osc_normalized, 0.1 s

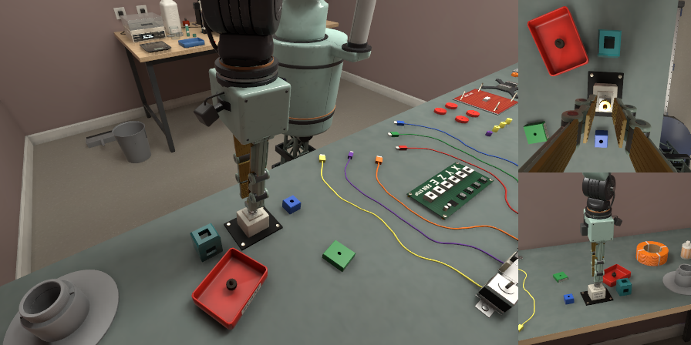R 520 437 109, 0 0 -100, -10 -99 0, 29. Camera 718 767 487, -42 -64 -64, -83 56 -1

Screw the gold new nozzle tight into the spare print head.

[0.000, 0.000, 0.000, 0.000, 0.000, 0.000, 0.90]
